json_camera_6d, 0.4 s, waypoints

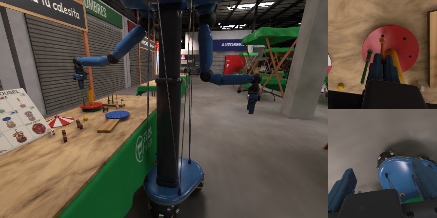R 617 11 1077, 0 96 28, -38 26 -89, 94. L -721 -185 1325, -1 96 29, 59 -23 77, 6. Base. Camera 1168, 1 -96 -28
{"right": {"position": [0.617, 0.011, 1.077], "rotation": [0.924, 0.112, -0.366, -0.383, 0.259, -0.887], "gripper": 0.094}, "left": {"position": [-0.721, -0.185, 1.325], "rotation": [-0.807, -0.177, 0.563, 0.590, -0.230, 0.774], "gripper": 0.006}, "base": [0.000, 0.000, 0.000]}

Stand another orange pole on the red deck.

{"right": {"position": [0.617, 0.011, 1.078], "rotation": [0.927, 0.113, -0.357, -0.374, 0.264, -0.889], "gripper": 0.094}, "left": {"position": [-0.720, -0.180, 1.327], "rotation": [-0.801, -0.181, 0.571, 0.599, -0.224, 0.769], "gripper": 0.000}, "base": [0.000, 0.000, -0.001]}
